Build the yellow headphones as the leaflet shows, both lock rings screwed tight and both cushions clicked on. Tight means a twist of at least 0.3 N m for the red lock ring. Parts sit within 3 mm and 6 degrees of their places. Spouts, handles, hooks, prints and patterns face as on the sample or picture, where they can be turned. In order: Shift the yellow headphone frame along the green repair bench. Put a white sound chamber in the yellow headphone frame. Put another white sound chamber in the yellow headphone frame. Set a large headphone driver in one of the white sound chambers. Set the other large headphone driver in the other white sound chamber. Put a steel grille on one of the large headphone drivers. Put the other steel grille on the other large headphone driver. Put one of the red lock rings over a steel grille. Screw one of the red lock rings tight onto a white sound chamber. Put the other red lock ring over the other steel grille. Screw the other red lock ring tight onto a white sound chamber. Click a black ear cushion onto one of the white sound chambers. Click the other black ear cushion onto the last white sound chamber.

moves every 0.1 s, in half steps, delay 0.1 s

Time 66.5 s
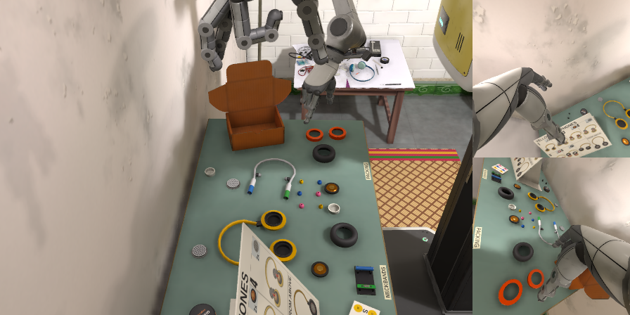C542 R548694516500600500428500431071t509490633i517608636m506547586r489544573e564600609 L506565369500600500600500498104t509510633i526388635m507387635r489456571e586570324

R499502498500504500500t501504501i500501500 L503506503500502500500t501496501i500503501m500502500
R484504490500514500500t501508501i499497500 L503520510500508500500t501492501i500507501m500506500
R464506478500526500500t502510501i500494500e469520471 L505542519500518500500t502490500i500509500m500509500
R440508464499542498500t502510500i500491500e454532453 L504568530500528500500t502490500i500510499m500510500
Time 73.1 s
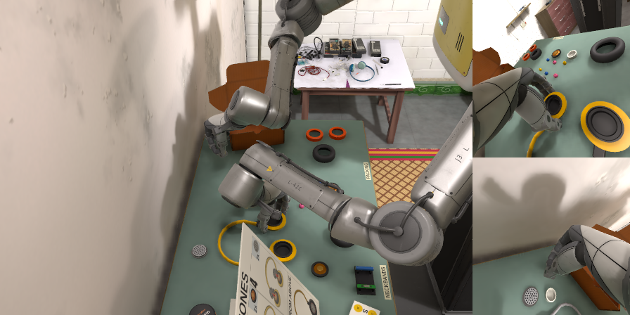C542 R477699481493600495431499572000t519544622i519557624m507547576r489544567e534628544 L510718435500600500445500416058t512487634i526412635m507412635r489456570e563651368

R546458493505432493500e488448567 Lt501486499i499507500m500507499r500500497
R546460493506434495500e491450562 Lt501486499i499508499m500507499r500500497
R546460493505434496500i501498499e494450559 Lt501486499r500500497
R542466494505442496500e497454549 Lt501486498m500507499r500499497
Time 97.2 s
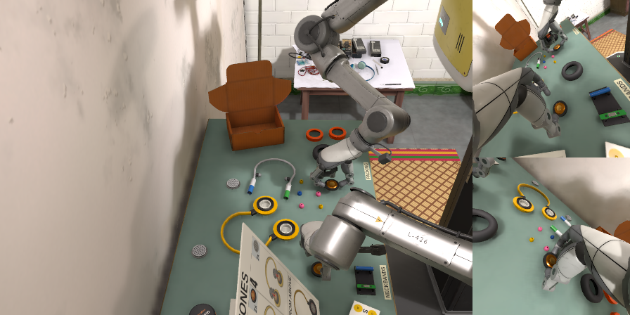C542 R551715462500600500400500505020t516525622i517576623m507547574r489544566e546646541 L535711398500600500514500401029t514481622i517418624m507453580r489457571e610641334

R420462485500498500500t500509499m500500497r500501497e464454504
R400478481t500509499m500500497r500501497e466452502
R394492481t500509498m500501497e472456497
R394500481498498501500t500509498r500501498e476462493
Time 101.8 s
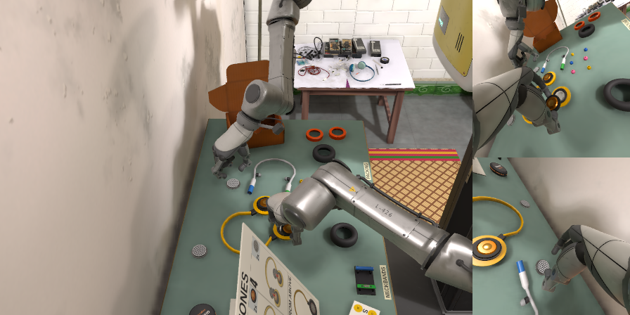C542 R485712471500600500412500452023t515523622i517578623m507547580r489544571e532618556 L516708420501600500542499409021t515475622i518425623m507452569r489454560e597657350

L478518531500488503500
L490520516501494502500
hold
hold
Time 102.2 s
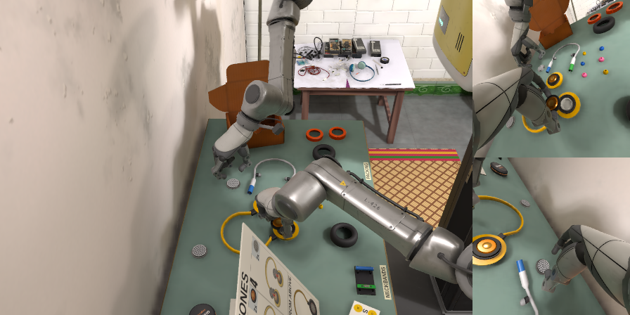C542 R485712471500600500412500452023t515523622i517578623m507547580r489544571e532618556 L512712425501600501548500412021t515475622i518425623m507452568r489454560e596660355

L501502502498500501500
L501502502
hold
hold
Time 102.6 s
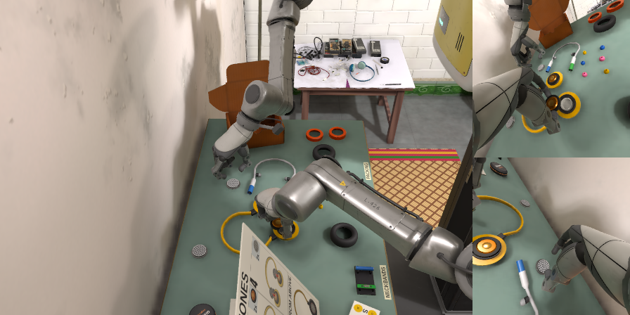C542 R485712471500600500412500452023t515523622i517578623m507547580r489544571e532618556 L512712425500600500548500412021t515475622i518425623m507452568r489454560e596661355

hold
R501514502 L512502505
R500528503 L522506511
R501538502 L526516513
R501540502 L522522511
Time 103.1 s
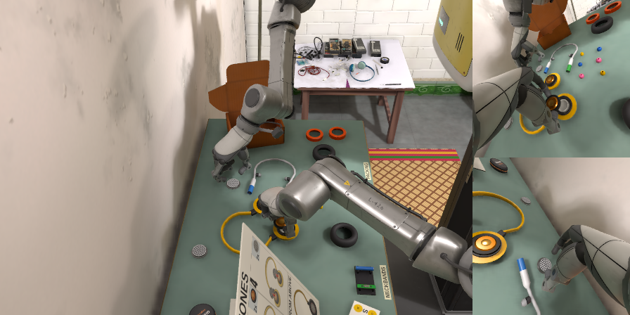C542 R484717471500600500412500452023t515523622i517578623m507547580r489544571e533622555 L516713426500600500548500412021t515475622i518425623m507452568r489454560e598662356

R501532502 L514522507
R501522502t500502500i500499500 L505518503t501493499i500507498m500499499r500499500
R501510502500502500500t501505500i501495500 L503512500500502500500t500498500i500502500m500500499
R504506502500504500500 L501504502500506500500t500501500i501500500m500501500r500501500
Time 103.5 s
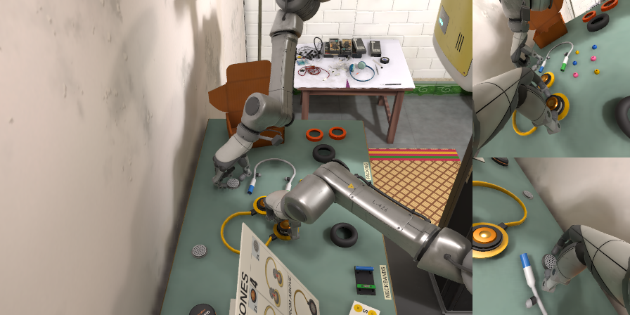C542 R484721471500600500412500453021t515525622i517577623m507547580r489544571e535626554 L517717427500600500547500412022t515476622i517424624m507452568r489454560e600663357

R504506502500504500500t501505500 Li501500500m500501501r500501500
R504506502t501505500i500496500 Lt500501500i500499500
Rt500501500i499500500
Rt500503499i500497499m500500499r500500499 Lt499503500i499497500
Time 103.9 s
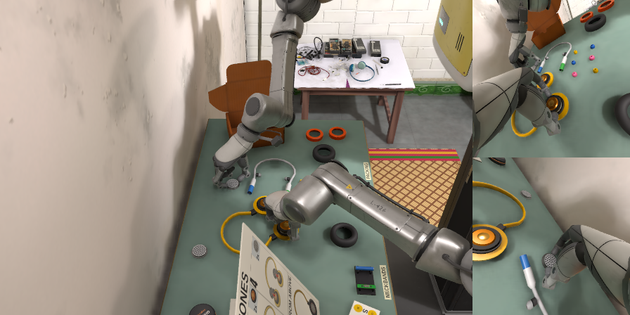C542 R484721471500600500411500454017t516528622i517576623m507547580r489544571e535626554 L517717427500600500545500411024t515478622i518423624m507453569r489455560e599662356

Rt500506498i501493498m500500496r500500497 Lt499504500i499495499m500500503r500501503
R504504502t500508498i501491498r500500497 L500498500m500500506r500501506
R504498502t500508498m500500497r500500497 L503486500t500501500m500501508r500502507
R504488502t500508498m500500497r500500497 L500472500500498500500m500500507r500501506e499500498
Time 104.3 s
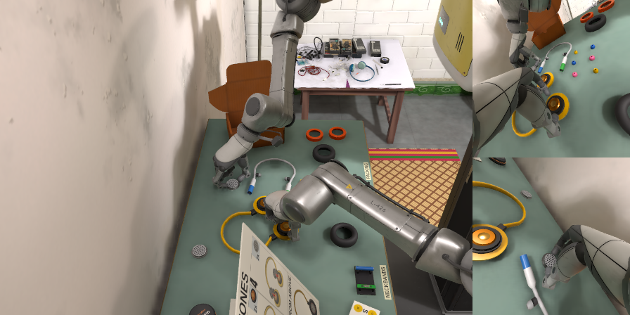C542 R484721471500600500411500454017t516528622i517576623m507547576r489544568e535626554 L517715427500600500546500411029t514481622i517418623m507453575r489456566e599662356

R504470502t500507498m500500497r500500497e487468506 L482458500500488500500m500500505r500500505
R506454498t500505499i501495498m500500497r500500497 L462450500500478500500
R523444481t500504499i501496499m500500497r500501497 L436456498500464500500
R544448462500498500500t500504499m500500497 L421470498500454500500m500500501
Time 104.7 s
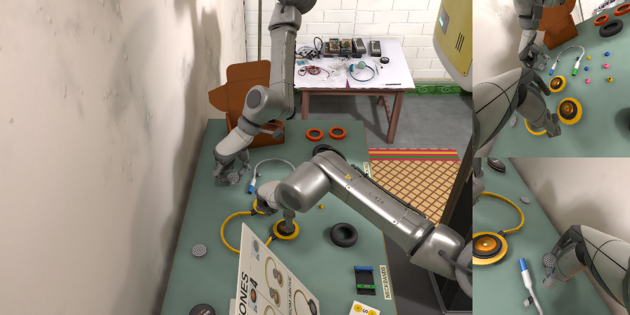C542 R486712470500600500411500454017t516528622i517576624m507547572r489544564e532619556 L509706427501600500559500420029t515481622i517418623m507453579r489456571e595663359

R559468446500496500500t500504499i501495499m500501498r500501499e488486476 L417476496498450501500
R567490440500496500500t500505499r500501499 L419478496498452501500
R561504445502496499500t500506499i500493498m500501498r500501498 L431480497498458501500
R551510455t500505499i500494498r500501498 L446486500498466501500
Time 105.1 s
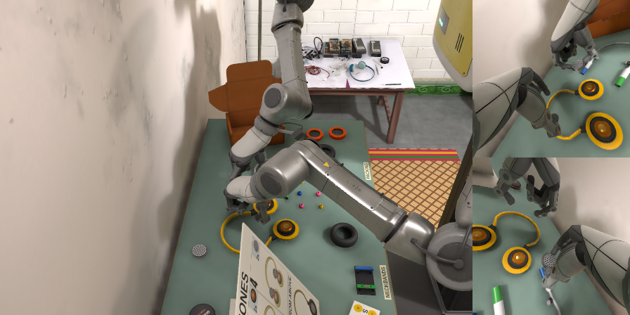C542 R499708458500600500412500452018t516528622i517575624m507548570r489545562e531620550 L492701426501600501583499444029t515481622i517418623m507453580r489456571e586667370

R536516471499498498500t500504499i500496499 L462490500500476503500
R519518485t500504499m500500501r500500501 L476494499500486503500
R507514496500498500500t500504499 L490498500498494501500
Rt500504499m500499502 L498500501498498501500
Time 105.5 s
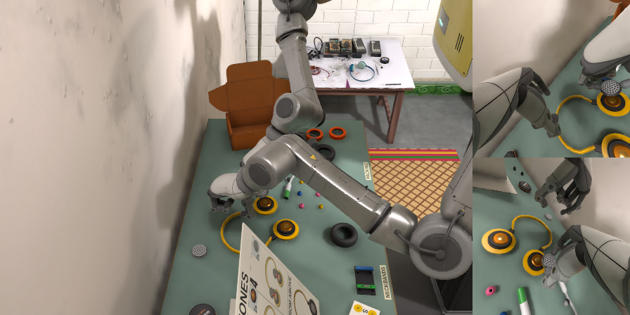C542 R504711453500600500413500451018t516528623i517575624m507548570r489546562e532624546 L485699426501600501589500455029t515481622i517418623m507453580r489456571e583668375

Rt500504499
hold
hold
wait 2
R507502489e497498487
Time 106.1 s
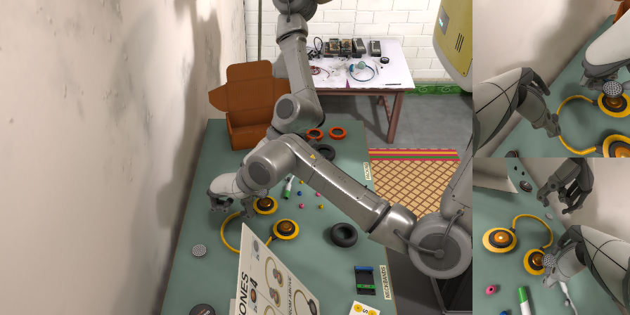C542 R504711453500600500413500451017t516528623i517575624m507547571r489546562e532624546 L485699426500600500589500455029t515481622i517418623m507453580r489456571e583668375

R513506479e499504480
R513514479e502512477
R510520484e506516482
R506520492e505514488
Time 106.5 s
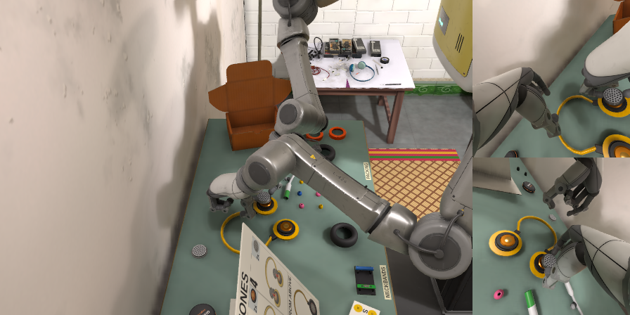C542 R506714449500600500413501451017t516528623i517575624m507547571r489546562e533626542 L485699426500600500589500455029t515481622i517418623m507453580r489456571e583668375

R504516499t500503499i501497499r500500501e505510496
R501510502498504501500t500501500i500499500r500500501e503508497
R501504502498506501500t500499500i500501500r500500499e503506497 L501500502500498500500t500499500i500501500
Rr500500499 L496502498500490500500t501496500i500504500
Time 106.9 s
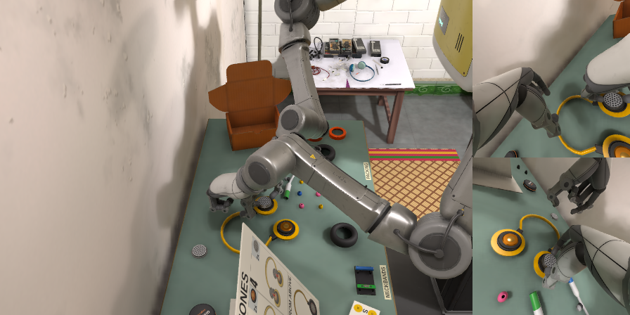C542 R506716449500600500412500453018t516527623i517576624m507547571r489546562e534628541 L485699426500600500590500457028t515480622i517418623m507453580r489456571e583668375

Rt500498500i500502500 L491506495500480500500t500498500i500503500m500500499
Rt500497500i500502500m500500502r500499502 L482510491500468500500t500500501i500500501m500499500
R501498502t500497500m500500505r500498505 L476512486498456501500t500498500i500501500m500500501
R501482502m500500506r500499506 L472512484498446501500i500503499m500500499
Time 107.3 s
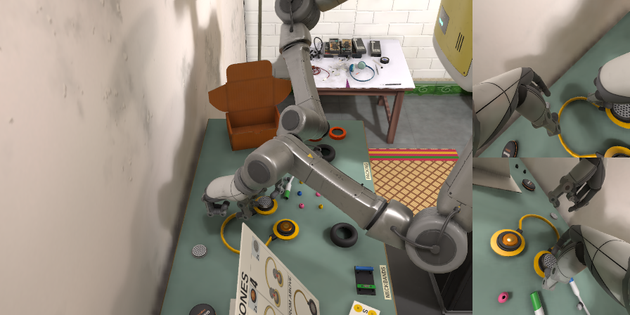C542 R506716449500600500412500453021t515525623i517578624m507547573r489545564e534628541 L481701424500600501597500477026t515478623i517420624m507453580r489456571e583671382

R499464506m500500506r500499506 L470514483498442501500t500499500i500501500m500501500
R488448530 L470514483497440500500t500498500i500501500
R476442556m500500502e482442554 L470514483497440500500t500499500i500500501m500500501
R466444575m500500501r500500501e486434568 L469514484498442501500e466496546
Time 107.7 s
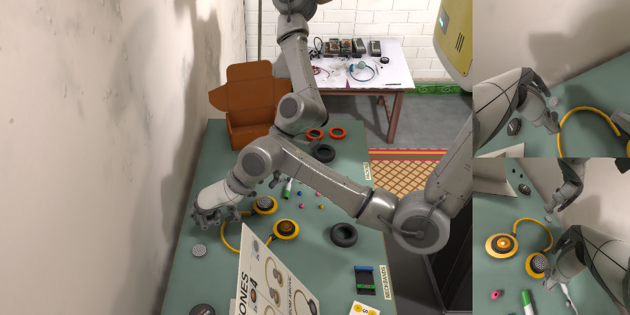C542 R503705455499600500412499453022t515524623i517578624m507547579r489544570e531620548 L475704420501600501598499521022t515476622i517422623m507453580r489456571e580674396

R460450584m500500501e494436575 L469514484498442501500e458484527
R459452588r500500501 L470516483497442500500e450476515
R460456587 L470516483498444501500e450476521
R465462578 L475518485498452501500e454476520
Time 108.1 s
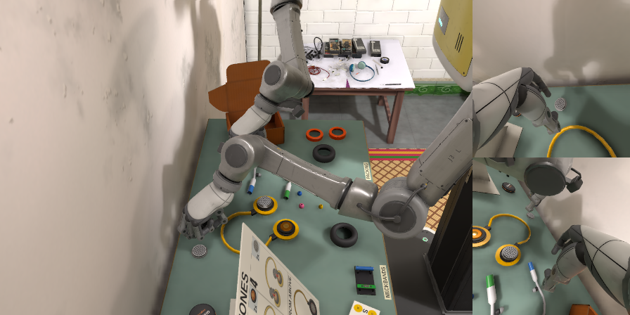C542 R494695473500600499412499453022t515524623i517578624m507547580r489544571e531607565 L468707416500600501580499560022t515476622i517422624m507453581r489456571e570670401

R471468562 L481520490498464501500e460478512
R481478544 L488520492498476501500e471482503
R489486527 L495520494500486500500e482488500
R496494514 L500514497500494500500e492494499
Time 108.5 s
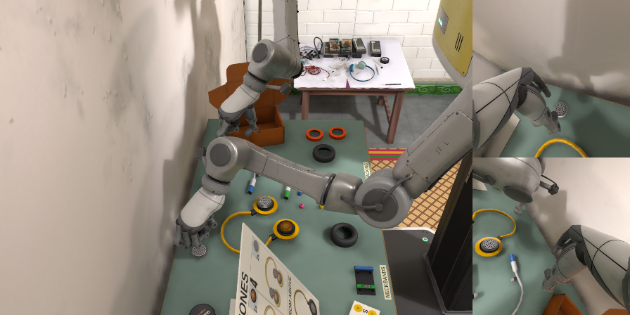C542 R489689484500600499412499453022t515524623i517578624m507547580r489544571e533600573 L464712415500600500567500575022t515476622i517422624m507453581r489456571e565666402

L502504499
hold
R502500499
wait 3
Rt500499501i500501502m500500501
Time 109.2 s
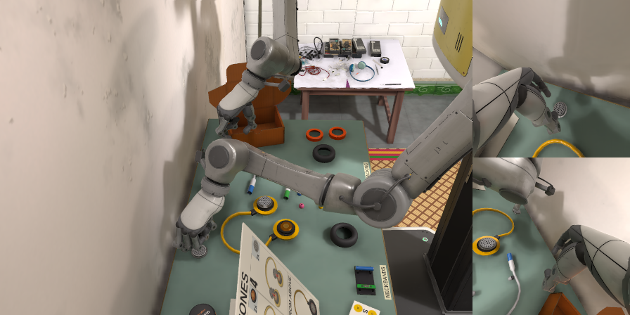C542 R489689484500600500412500453022t515524623i517578624m507547580r489544571e533599573 L464712414500600500566500575022t515476622i517422624m507453581r489456571e564666402

Rt498494506i500509507m499501512
Rt496482511i502522512m498515537
Rt495472509i507528508m499539549
Rt496475504i506522502m501561538
Ri506510499m502543517
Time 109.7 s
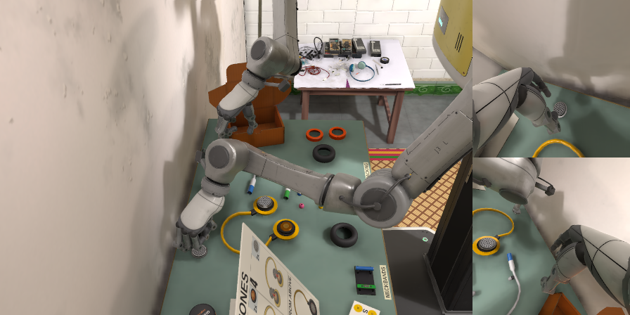C542 R489689484500600500412500453073t510500634i522606636m505573628r489544571e533599573 L464712414500600500566500575022t515476622i517422624m507453581r489456571e564666402

Rt499493499i503504500m502526502
Rm501510499
Rm500506499
L503508500
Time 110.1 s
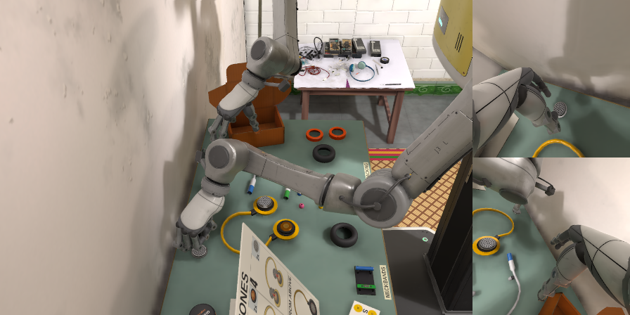C542 R489689484500600500412500453104t509490633i525612635m507611635r489544571e533599573 L464712414500600500566500575022t515476622i517422624m507453581r489456571e564666402

L503520500
L503532503
L503538503
L503536500
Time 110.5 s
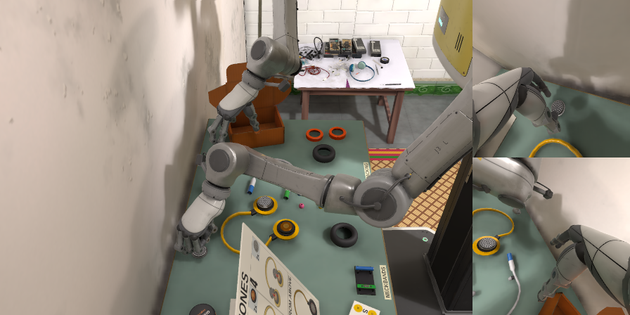C542 R489689484500600500412500453104t509490633i525611635m507612635r489544571e533599573 L464717415500600500566500575022t515476622i517422624m507453581r489456571e565667404

L502526499
L502516499500502500500t500497500i500504500
L503506500500504500500t501495500i501505500
L503504500500504500500t501495500i501505500
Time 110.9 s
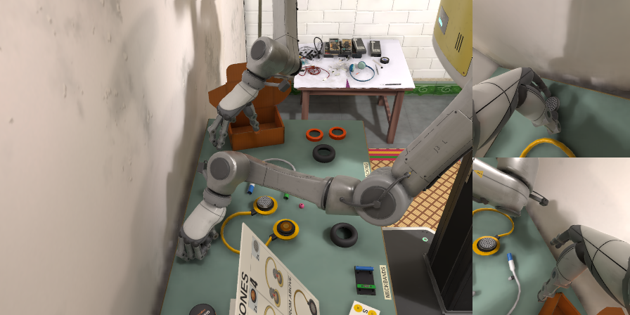C542 R489689484500600500412500453104t509490633i525611635m507612635r489544571e533599573 L464721415500600500567500574019t516473622i517424624m507453581r489456571e565667404

Lt501495500i501505500
Lt500498499i500502499
Lt501495498i501505498m500500498r500500499
Lt500491497i501509497m500500496r500500497
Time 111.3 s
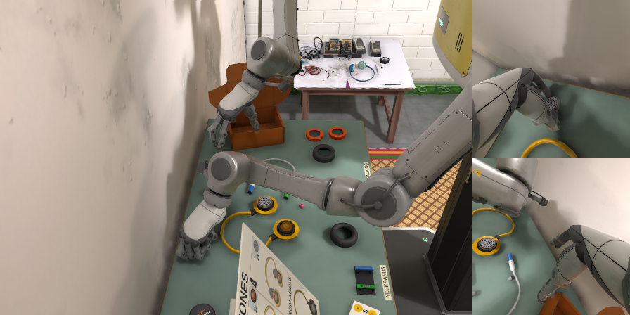C542 R489689484500600500412500453104t509490633i525611635m507612635r489544571e533599573 L464721415500600499568501573017t516473622i517425623m507453579r489456570e565667404

L503504500t501490497
L503500500t501490498m500500497r500500497
L503492500t501490498m500500497r500500497
L506474501t500492498i501509497m500500497r500500497
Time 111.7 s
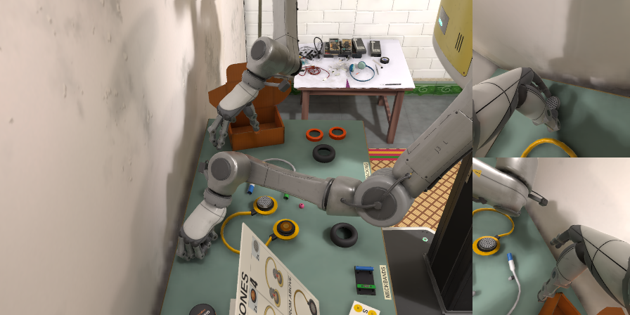C542 R489689484500600500412500453104t509490633i525611635m507612635r489544571e533599573 L464720415500600500568500573017t516472622i517425624m507453575r489456566e565667403

L508454501500502500500t500495499i501506498m500500497r500499497
L529446504500506500500t500496499i501505499m500500497r500499497
L563450508500510500500i501506498m500500497e544522469
L591464513500512500500t500494498i501507498m500499497r500499498e567532465
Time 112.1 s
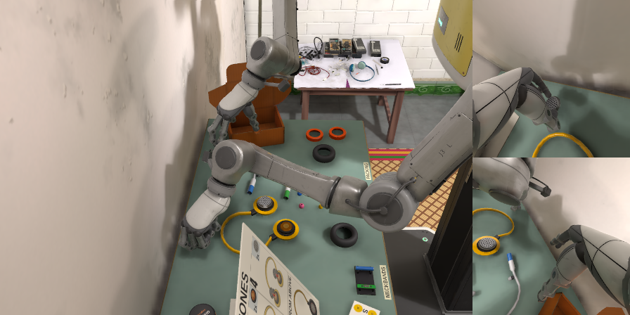C542 R489689484500600500412500453104t509490633i525611635m507612635r489544571e533599573 L471710416499600500571501571017t516472623i517425624m507453571r489455563e571670399

L605484515502514499500t500493498i501508498r500499498e581534470
L609498517500516497500t500492498i501508497m500499498r500499498e587532473
L610502518499518498500t500491498i501509497e589528473
L610504518499518498500t501491498i502510497r500499499e589522473
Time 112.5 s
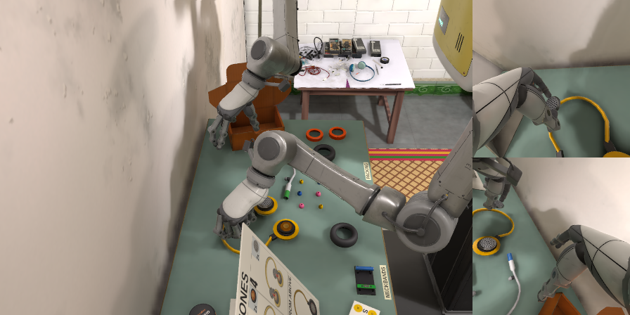C542 R489689484500600500412500453104t509490633i525611635m507612635r489544571e533599573 L494708419499600500579501562018t516472623i517425624m507452569r489454561e590677392

L610504518500516497500t501491498m500500499e588518475
L601506516502514499500t501491497e582512477
L585510513502512499500t501490497e572506480
L566516511500510497500
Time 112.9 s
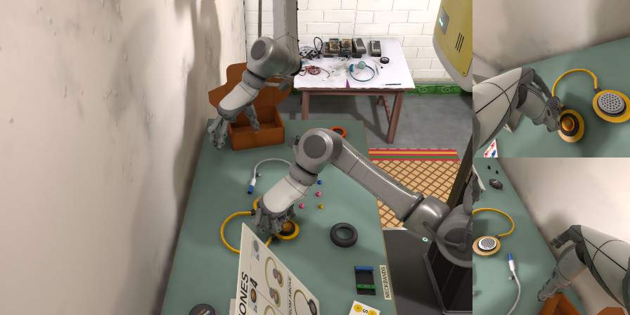C542 R489689484500600500412500453104t509490633i525611635m507612635r489544571e533599573 L515708422499600500585501553018t516472623i518425624m507452568r489453560e608679387

L541520505499506498500
L521516504t501492498i501508497
L508508501502502499500t500495499i500505498
Lm500500501r500501501
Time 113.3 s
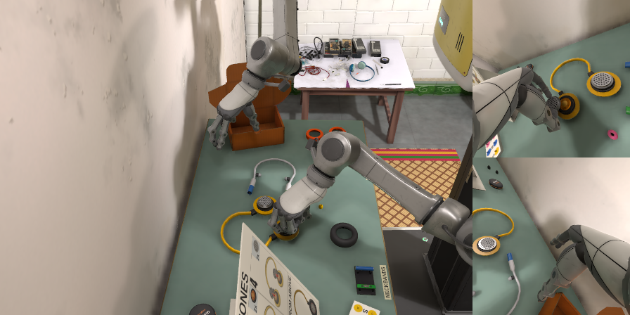C542 R489689484500600500412500453104t509490633i525611635m507612635r489544571e533599573 L521711423500600500587500550018t516473623i517425624m507452568r489453560e613680386

Lm500500502r500501502
Li501504499m500500503r500501502
hold
hold
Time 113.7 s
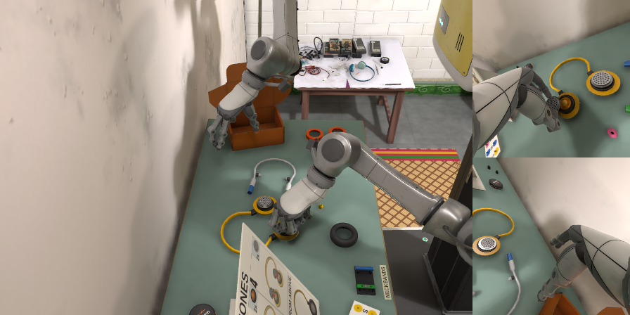C542 R489689484500600500412500453104t509490633i525611635m507612635r489544571e533599573 L521711423500600500587500550018t516472623i518425624m507452571r489454562e613680386

hold
L496504514
L489508524
L489514524
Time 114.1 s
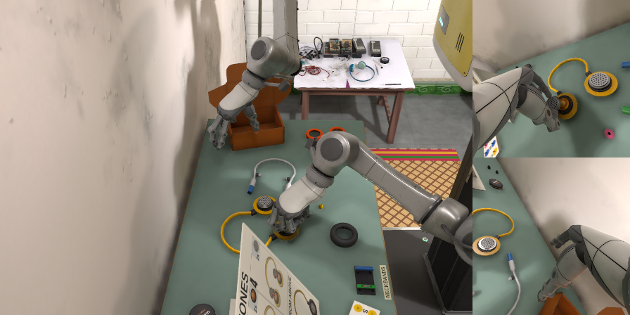C542 R489689484500600500412500453104t509490633i525611635m507612635r489544571e533599573 L519712425500600500587499550018t516472623i518425624m507452571r489454562e612680388

L492518519
L496520511
L500518503t500497499i500503499r500500501
L503512500498502501500t500499500i500501500
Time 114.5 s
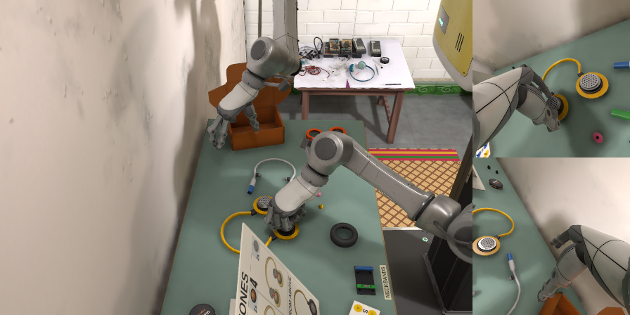C542 R489689484500600500412500453104t509490633i525611635m507612635r489544571e533599573 L518716428500600500587500550018t516472623i518425624m507452571r489454563e611681390

L503506500498504501500t500501500i500499500r500500499
L502502499500504500500r500500499
L502502499t500501500i500498500
Lt500502500
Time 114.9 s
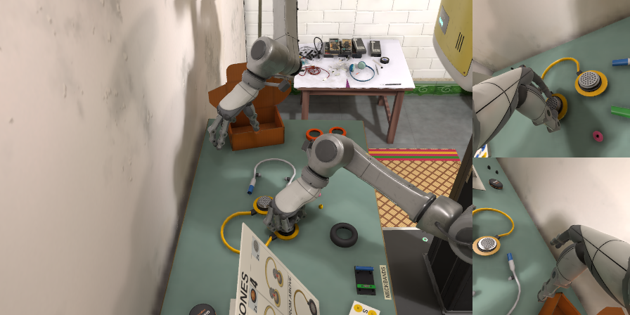C542 R489689484500600500412500453104t509490633i525611635m507612635r489544571e533599573 L518716428500600499588500548019t516473623i518424624m507452571r489454562e611680389

L503498500t499504500i499497500m500501503r500501503
L503486500t500503500i500499500m500501506r500501506
L501470504501502502500m500500506r500501506e489498496
L504456520500510500500m500500505r500501505e480498498
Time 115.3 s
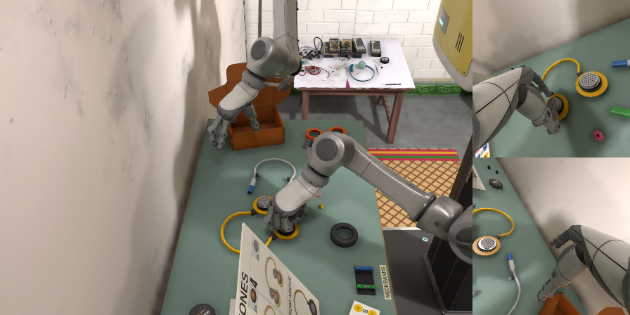C542 R489689484500600500412500453104t509490633i525611635m507612635r489544571e533599573 L518713428500600500588500547023t515476623i517422624m507453576r489456567e610680389

L506448542500518500500m500500503r500501503e475498505
L509454565500528500500m500500502e472500510
L510464575500534500500r500500501e472500513
L510474569500530500500m500500501r500500501e473498512
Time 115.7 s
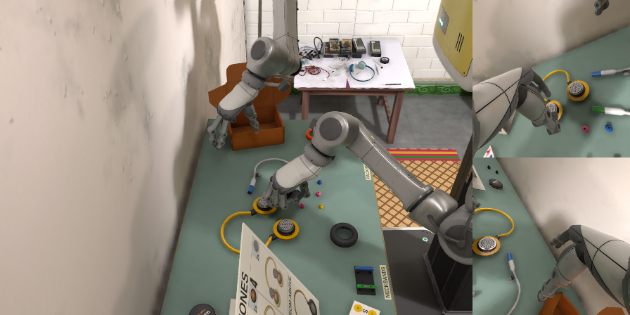C542 R489689484500600500412500453104t509490633i525611635m507612635r489544571e533599573 L520702442500600500596501527023t515477623i517422624m507453580r489457571e605680391

L510478556500526500500
L507486541502518499500
L505492525502512499500
L503496513
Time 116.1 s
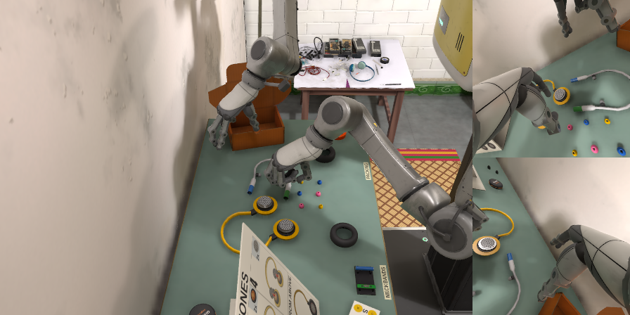C542 R489689484500600500412500453104t509490633i525611635m507612635r489544571e533599573 L521699450500600499599500516023t515477623i517422624m507453580r489457571e601680393

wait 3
L502502499
hold
L503502497
hold
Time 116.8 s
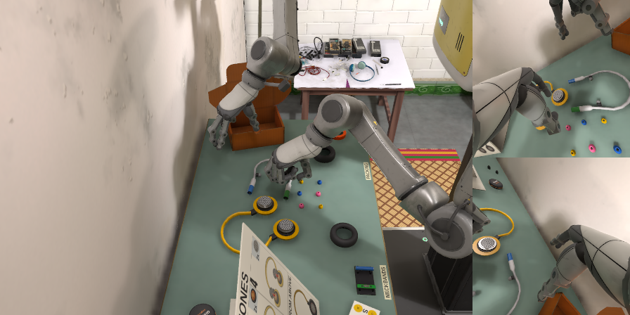C542 R489689484500600500412500453104t509490633i525611635m507612635r489544571e533599573 L521699450500600500599500515023t515477623i517422624m507453580r489457571e601680393

L502502499
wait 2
Li499500500
Lt499502503i500496504m500500505
Lt497511509i501485510m499495524
Lt495523511i504474511m498471546
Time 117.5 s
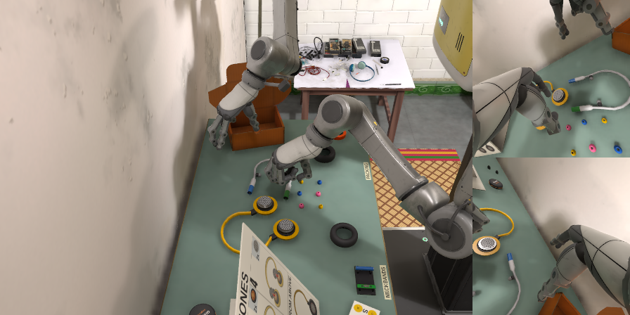C542 R489689484500600500412500453104t509490633i525611635m507612635r489544571e533599573 L521699450500600500599500515030t514480627i517415630m507453590r489457571e601680393

Lt495527507i505476506m498444546
Lt496521501i506484501m500444527
Li505492499m503467506
Lm502485500
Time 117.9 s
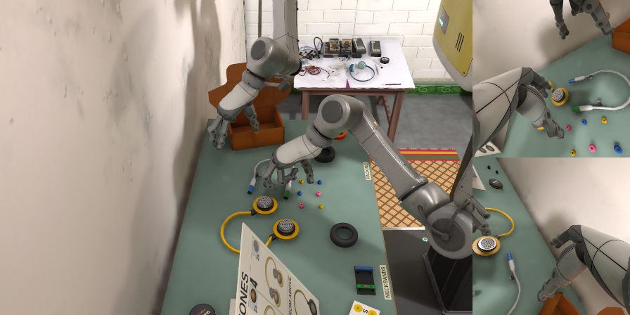C542 R489689484500600500412500453104t509490633i525611635m507612635r489544571e533599573 L521699450500600500599500515099t509507634i523389635m505396636r489457571e601680393

Lm501494500
L504502502500502500500t500498500i501502500m500503500
L510502515500508500500t501494501i500506501m500509500
L521504532500516500500t501492501i500509501m500512500
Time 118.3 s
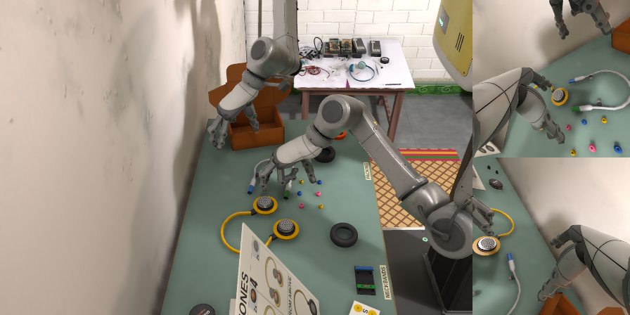C542 R489689484500600500412500453104t509490633i525611635m507612635r489544571e533599573 L522699451500600500599500513098t509506634i526391635m507393635r489457571e601680393

L536506556500528500500t502491500i500510500m500511500
L546510576501538502500t502490500i500510500m500511500
L553510586501542502500t501491500i500510500m500510500e494500505
L556510591500544500500t501491500i500510500m500505500e486500509
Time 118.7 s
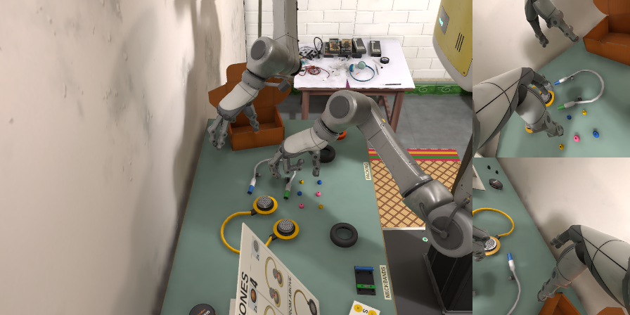C542 R489689484500600500412500453104t509490633i525611635m507612635r489544571e533599573 L529701464499600499600501491075t511496634i525403636m506406635r489457571e602680394

L556510594502546499500t501497500i500504500m500504500e483500514
R504502499 L556510594502546499500t500497500i500503500e481500518
R512508490500498500500 L558510592502546499500t500497500i500502500
R525514480500496500500 L558510592502548499500
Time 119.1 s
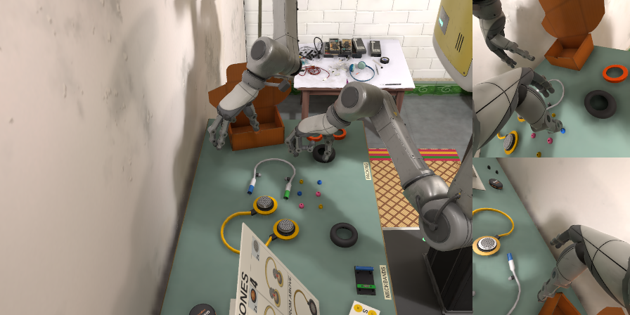C542 R490689484500600500412500453104t509490633i525611635m507612635r489544571e533600573 L542703484499600499591500459063t512490634i525410636m506411635r489457571e598680398

R540522467500494500500 L558510592502548499500t500499500m500502500
R553530454500492500500 L556510594502546499500t500494499i500503499m500504499r500500498
R562536446500488500500 L555512592502544499500t500500499i500500499m500501500r500500501e462494539
R568540441501488502500 L552512589502544499500t500500499m500499500r500500501
